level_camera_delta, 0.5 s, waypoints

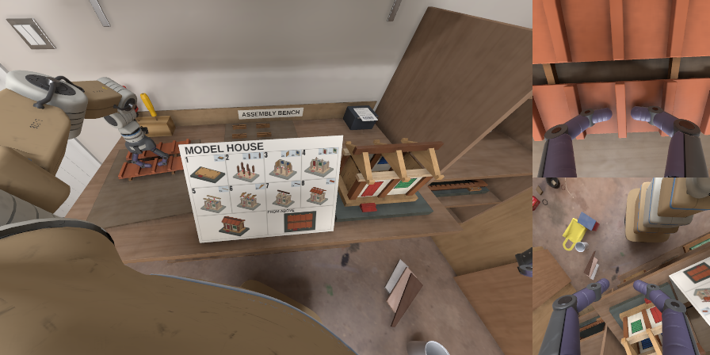R 384 263 47, 0 100 -1, -90 0 43, 34, tips 0 -25 146, 0 25 147. L -453 531 501, 0 100 0, 98 0 21, 23, tips 0 20 130, 0 -20 130. Base. Head 25 50. Camera 551, 0 77 64, 100 0 0

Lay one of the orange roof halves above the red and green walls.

R500500501500500500501t500500500i500500500 L500500500499500500486t500494500i500508501 B500500500 E499500
